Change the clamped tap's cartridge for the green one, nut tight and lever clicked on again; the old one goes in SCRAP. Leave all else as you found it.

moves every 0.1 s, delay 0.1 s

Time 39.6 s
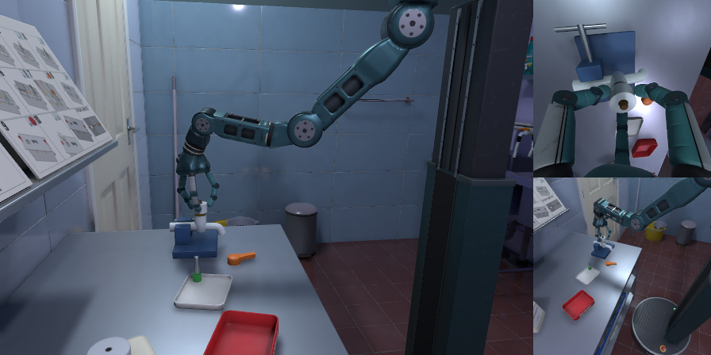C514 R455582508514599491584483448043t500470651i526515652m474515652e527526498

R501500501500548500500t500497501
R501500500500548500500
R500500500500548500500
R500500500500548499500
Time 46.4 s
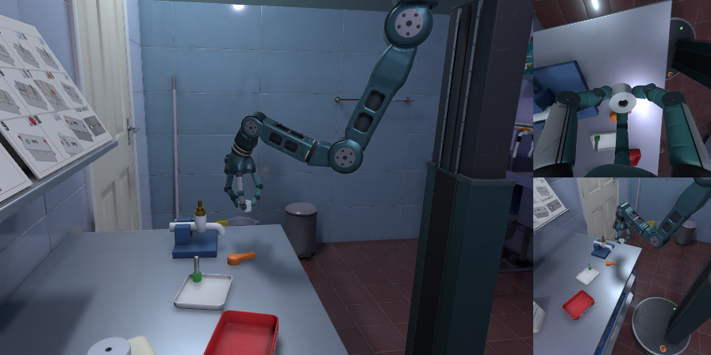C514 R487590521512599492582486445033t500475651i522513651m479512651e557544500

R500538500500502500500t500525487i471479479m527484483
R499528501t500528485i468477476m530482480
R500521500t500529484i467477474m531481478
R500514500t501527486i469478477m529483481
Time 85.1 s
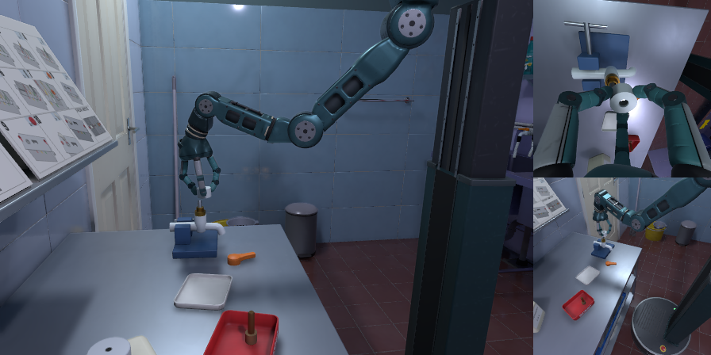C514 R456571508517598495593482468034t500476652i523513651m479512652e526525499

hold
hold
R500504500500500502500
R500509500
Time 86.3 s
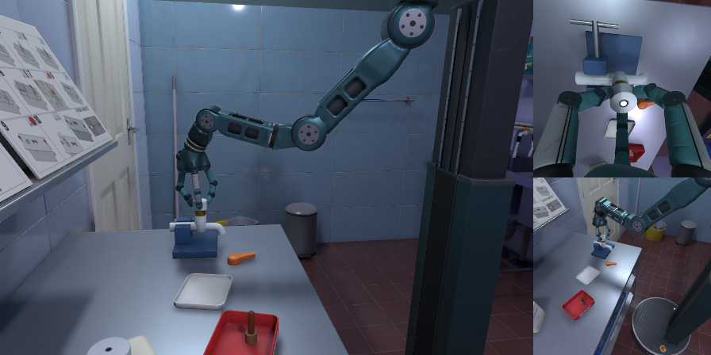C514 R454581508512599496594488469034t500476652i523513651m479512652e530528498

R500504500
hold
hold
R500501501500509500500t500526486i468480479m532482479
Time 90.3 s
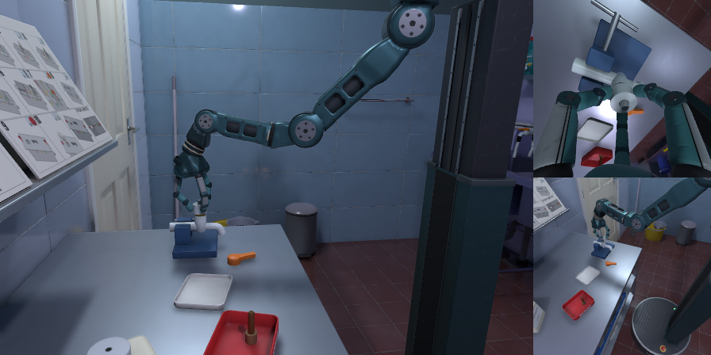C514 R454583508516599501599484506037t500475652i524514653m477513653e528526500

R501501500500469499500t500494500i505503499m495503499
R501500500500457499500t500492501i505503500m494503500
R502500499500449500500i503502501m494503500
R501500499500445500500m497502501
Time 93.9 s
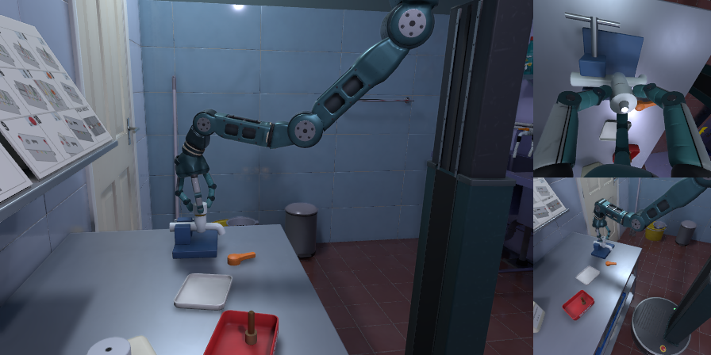C514 R454583508516599495595483473037t500473652i523513653m477513653e527526499

Rt500530484i463479473m537479473
Rt500528485i464479474m536479474
hold
R500498500
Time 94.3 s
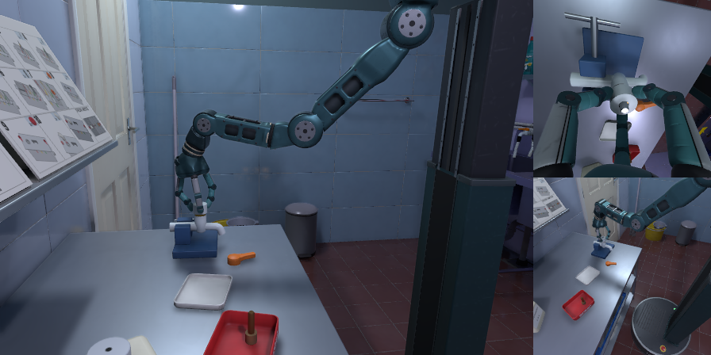C514 R454583508516599495595483473033t500476651i522513651m478513652e528526499

hold
R500497500
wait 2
R500498500500510500500
R500498500500523500500
R501498501500539500500
R501498501500550499500
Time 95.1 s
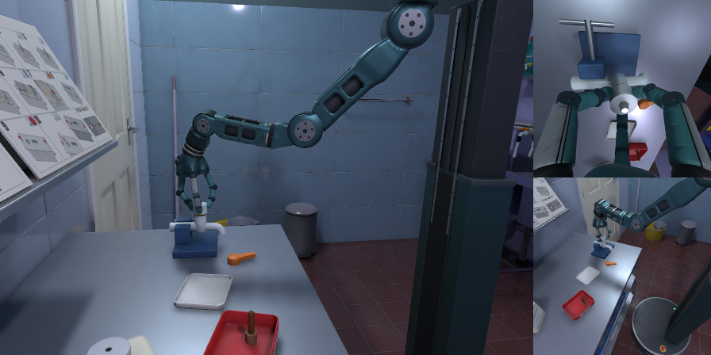C514 R454583508515599493590483460033t500476651i522513651m478513652e527526499

R501498500500556499500
R501498500500558500500
R501498500500558500500
R501498499500558500500
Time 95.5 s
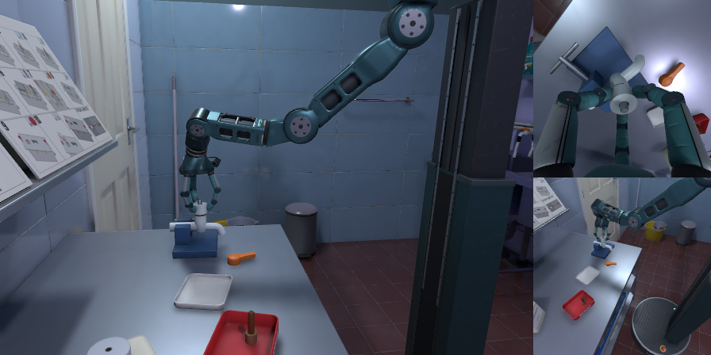C514 R455583508504598483528483405033t500476651i522513651m478513652e522521497

R501498499499558500500
R500498499499558500500
R500497498499557500500
R500497498499558500500
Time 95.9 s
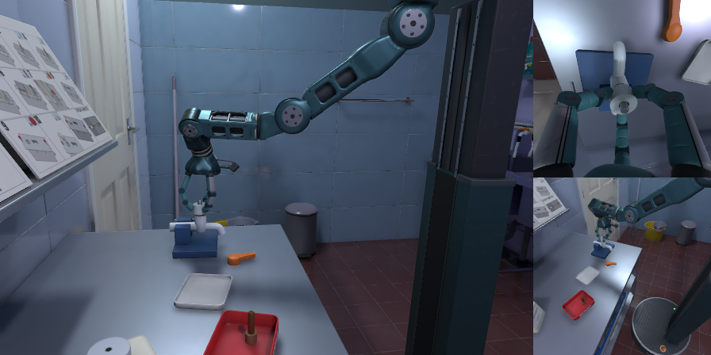C514 R455584508492598484458482411033t500476651i522513651m478512652e518516497

R499497498499558500500
R499497498499558500500
R498497498499557500500
R498497498499558501500
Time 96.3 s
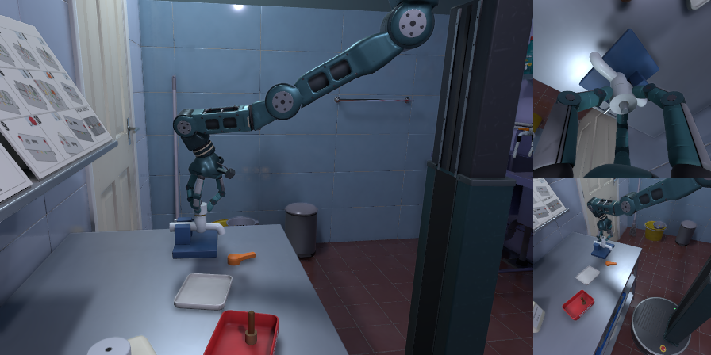C514 R455584508483598498403483480033t500476651i522513651m478513652e511505500

R498497499499558501500
R497497499498558501500
R497497499498558501500
R497497500499558502500
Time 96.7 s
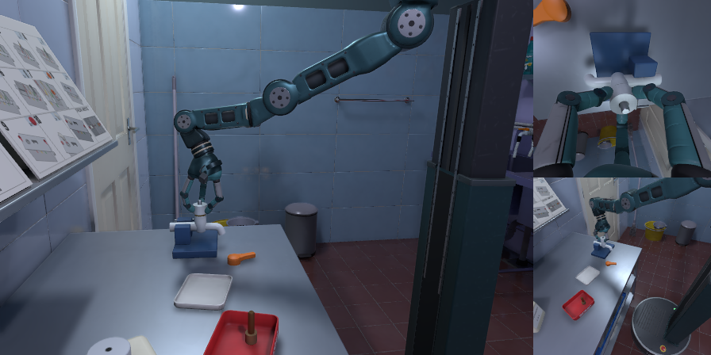C514 R455584507486599510414483549033t500476651i522513651m478513652e512506503

R497497500500558502500
R497497500499558501500i463480474m536480474
R497497501499558501500i463480474m536480474
R497497501500558502500i463480474m537480474
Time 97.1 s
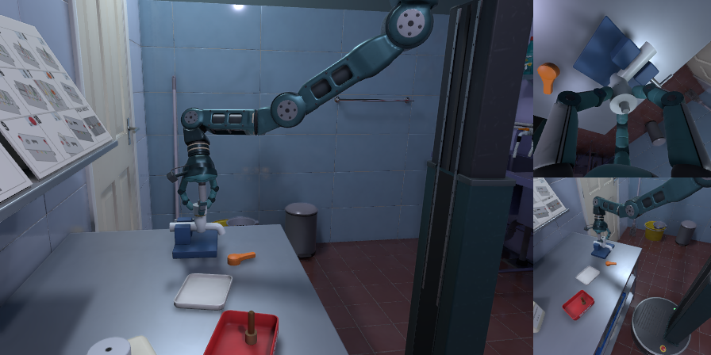C514 R455584507499598517488483598033t500476651i522513651m478513652e519516504

R498497502500558502500i464480474m537480474
R498497502500558502500i464480474m537480473
R499497502500558501500i463480474m537480473
R499497502500557501500i463481474m537480473
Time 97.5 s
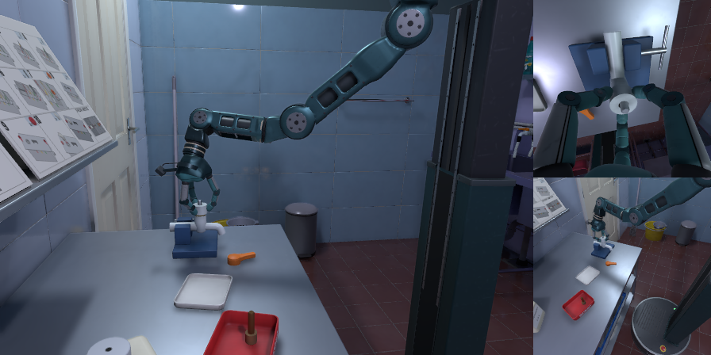C514 R455584507511598514556482581033t500476651i522513651m478513652e524522503

R499497502500551501500i463481474m537480473
R500497502501542501500t500526486i463481474m537480473
R500497501501530501500i463481474m537480473
R500497501501519501500t500520490i471485482m530484482
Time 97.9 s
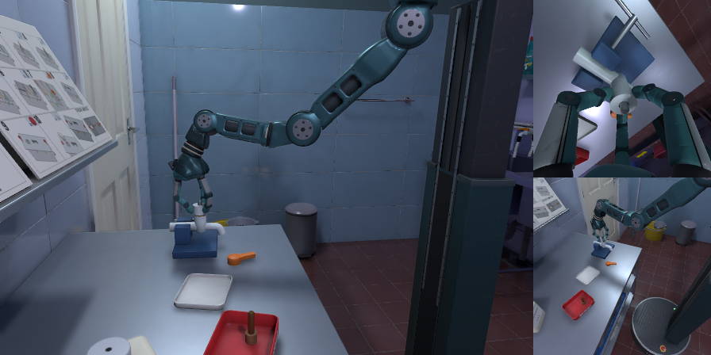C514 R454584508517598503597483518033t500476651i522513651m478513652e528526501

R500496501500510500500t500507498i489494496m511494496
R500495500500504500500t500499500i500500501m500500501
R500495500500498500500t500499500i501500500m499500500
R500496500500491500500t500499499i501501499m499501499
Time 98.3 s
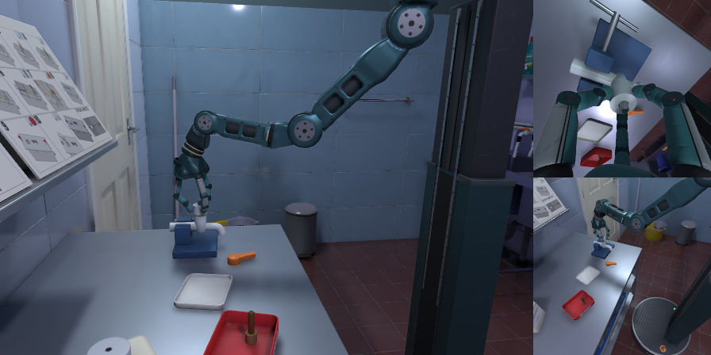C514 R454583508517599501598483505037t500474652i523513653m476514653e528526500

R501498500500481500500t500498500i501501499m499501499
R501500499500469500500t500494500i505503499m496503499
R501501499500457499500t500493501i505503500m495503499
R501501499500449499500m496503500
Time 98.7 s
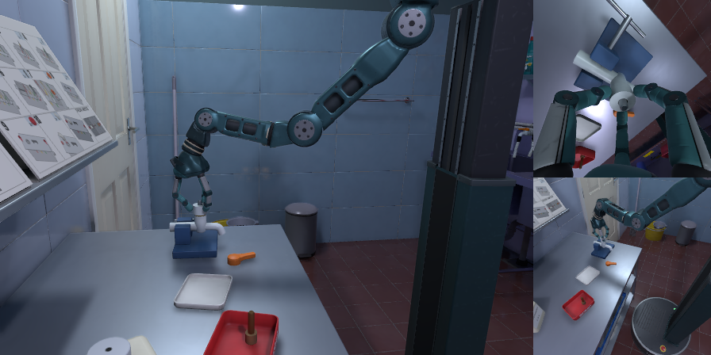C514 R454582508516599505594483530041t500472651i525514652m474515652e527525501

R501501499500445500500
R501500499500444501500
R501500499500444500500t500499500
R501500500500444500500
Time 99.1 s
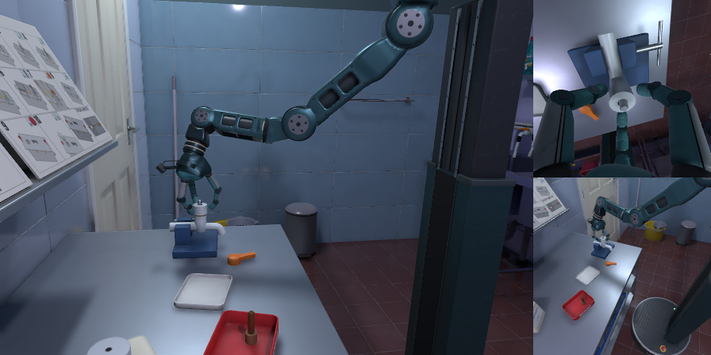C514 R455583508506598516538483591051t500467652i529517652m470517652e522520504

R501500500500444500500
R501500501500444500500
R500499500500444500500
R501499500500444500500
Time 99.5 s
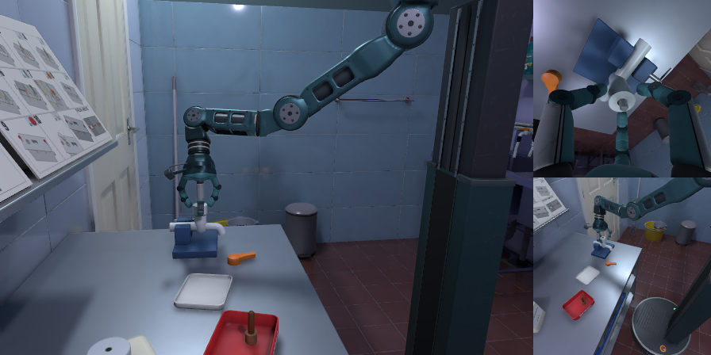C514 R455583508494598517470482594051t500466652i529517652m470517652e518514504

R501500500500444500500
R501500501500444500500
R500499501500444500500
R500499500501444500500
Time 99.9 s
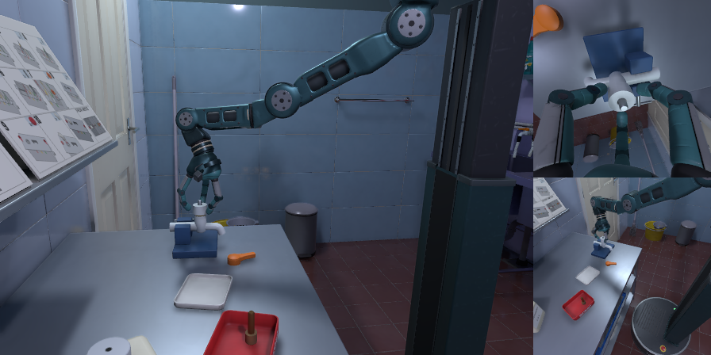C514 R455583508483598506408482534051t500466652i529517652m470517652e512506502

R500500500501444500500
R500500500501444500500
R499500501500444500500
R499500501500444500500
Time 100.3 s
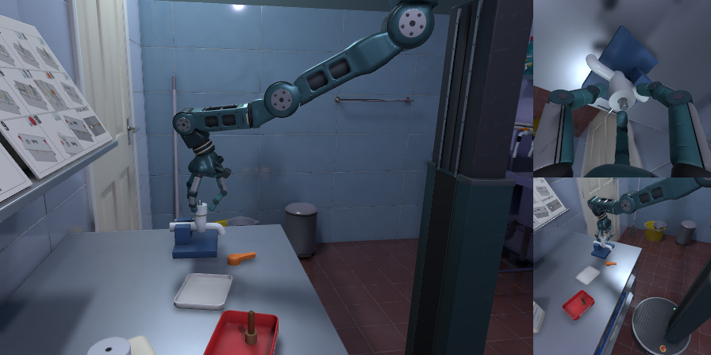C514 R455582508483598492412482456051t500466652i529517652m470517652e513509499

R500500501501444500500
R500500500501444500500
R499500499501444500500
R499500499501444500500
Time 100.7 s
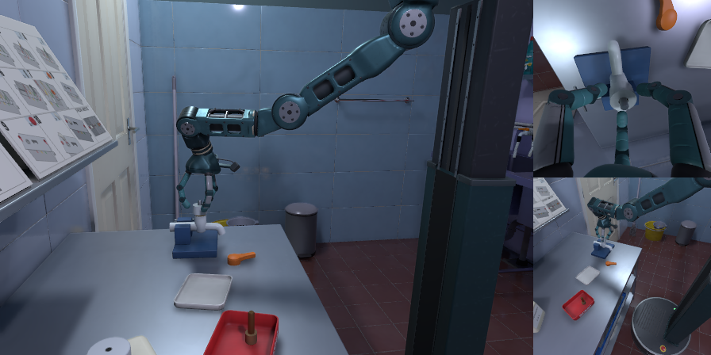C514 R455582508493598483461482410051t500466652i529517652m470517652e517515497

R499500500500444500500
R500500500500444500500
R500500500500444500500
R500500499500445501500
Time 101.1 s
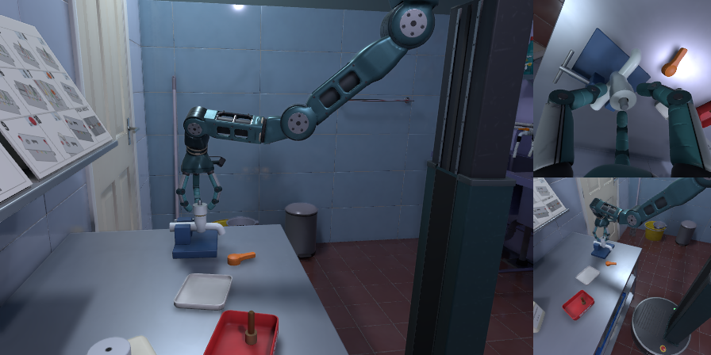C514 R454582508509598484548482414051t500466652i529517652m470517652e524523497

R499500500500451501500
R500500500500459501500
R500500500500471500500
R500501500500482500500t500502500i499499500m502499500
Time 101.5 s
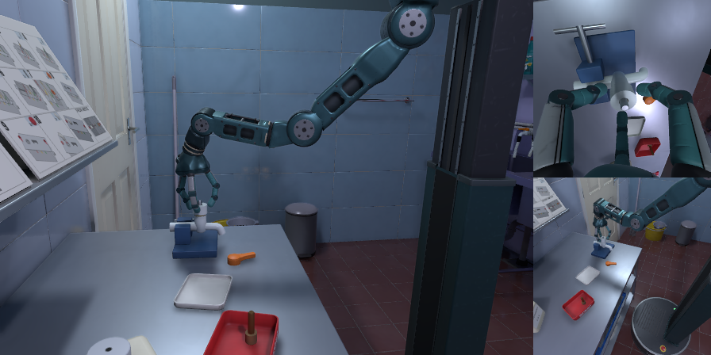C514 R454582508515599493591483461051t500466652i529517652m470517652e527526499

R500500500500490500500t500507500i494496500m507496500
R500500500500495500500t500511500i491495500m510494500
Rt500503500i499499500m502499500
Rt500507497i490494496m511494495
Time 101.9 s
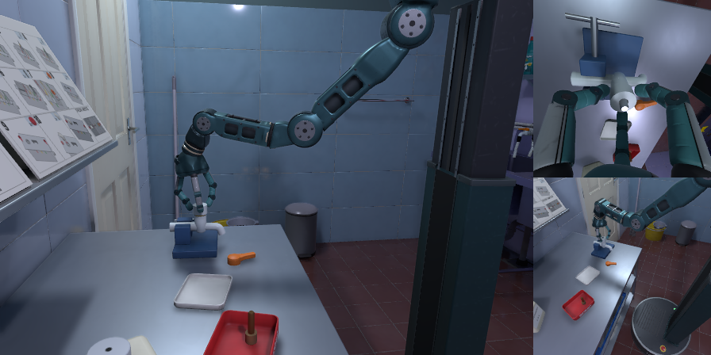C514 R454583508517598495595483474037t500474652i524514652m476514653e527526499

Rt500517492i476486487m524486487
Rt500528485i465480476m535480475
Rt500527485i465480475m535480475
Rt500526486m535480475
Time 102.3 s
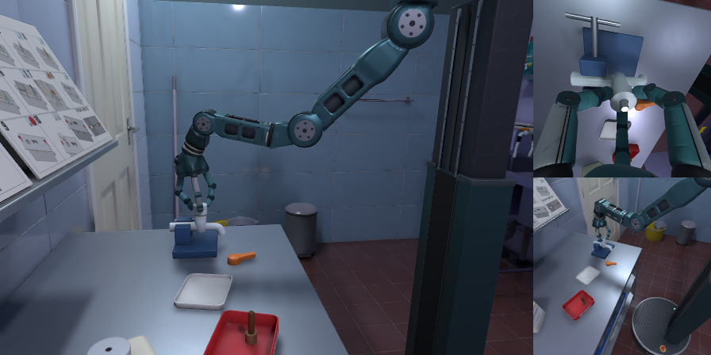C514 R454583508517598495595483474033t500477650i522513651m478513651e527526499

R500499500500506500500
R500499500500516500500
R501499501500530500500
R501499501500544500500
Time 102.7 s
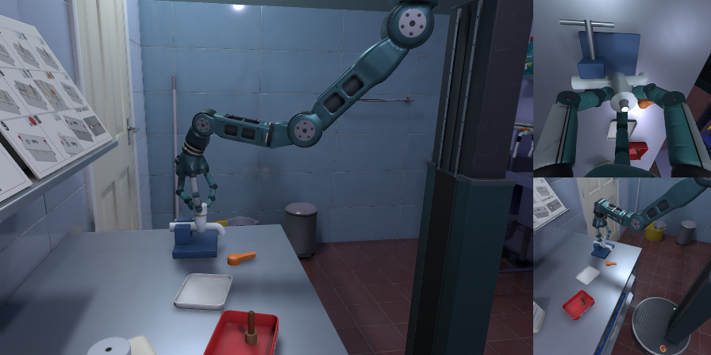C514 R454583508515599493590483459033t500477650i522513651m478513651e527526499

R501499501500554499500
R502499500500558499500
R502499500500558500500
R501499499500557500500
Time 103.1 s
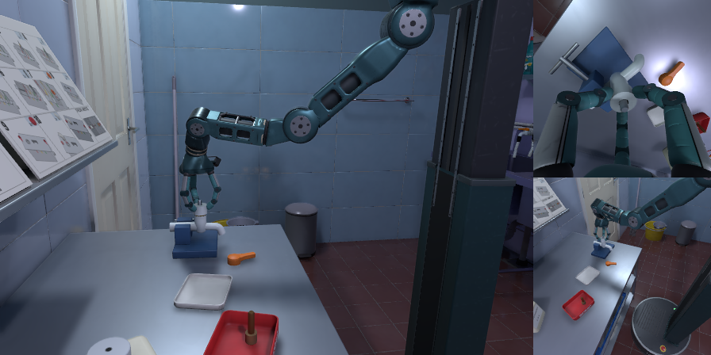C514 R455583508504598483527483405033t500477650i522513651m478513651e523522497

R501499499500557500500
R501499498500558500500
R500498498499558500500
R500498498499558500500
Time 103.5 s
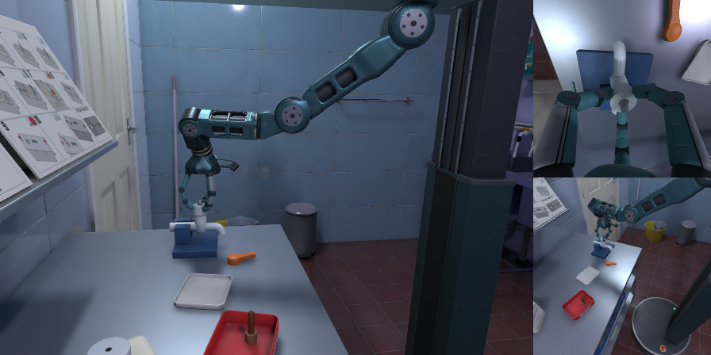C514 R455583508492599485457483411033t500477650i522513651m478513651e518516497

R499498498499557500500
R499498498499557500500
R498498498499558501500
R498498498499558501500
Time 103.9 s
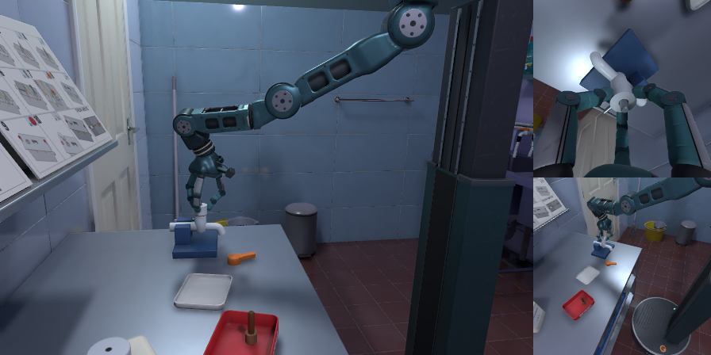C514 R455583508483599498403483481033t500477650i522513651m478513651e512506500

R497498498499558501500
R497498499499558501500
R497498499499558501500
R496498499499558502500
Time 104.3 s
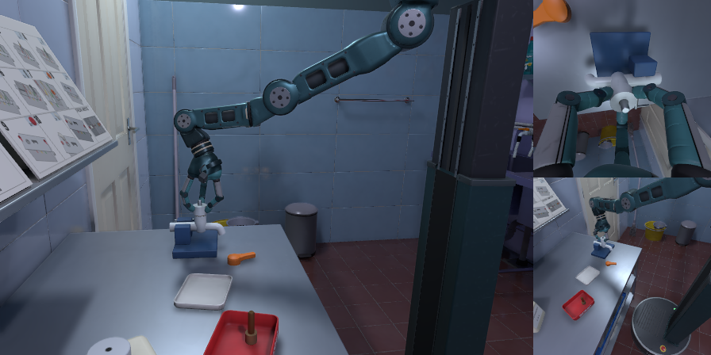C514 R455583507487598511420483558033t500477650i522513651m478513651e512507503

R496498500499558502500
R496498500499558502500
R497498501499558502500
R497498501500558502500t500525487i465481475m535481475
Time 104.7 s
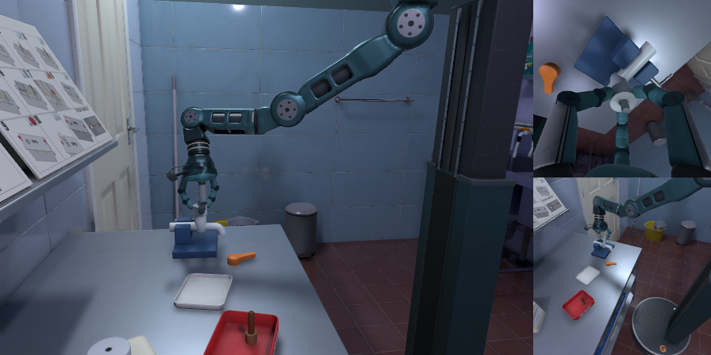C514 R455583507499598518488482598033t500477650i522513651m478513651e518515504

R497498502500558502500
R497498502500558502500
R498498502500558502500i464481475m535481475
R498498503500558501500i464481475m535481475
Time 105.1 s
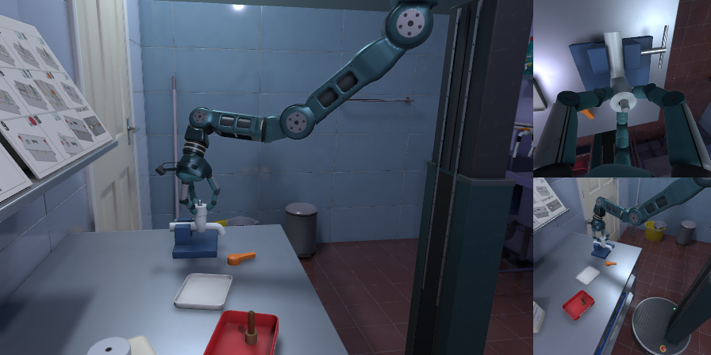C514 R455583507511598514556482581033t500477650i522513651m478513651e523521503

R499498503500554501500i464481475m535481475
R499498502501547501500i465481475m535481475
R500498502501536501500i465481475m536481475
R500498501501524501500i464481475m536481475
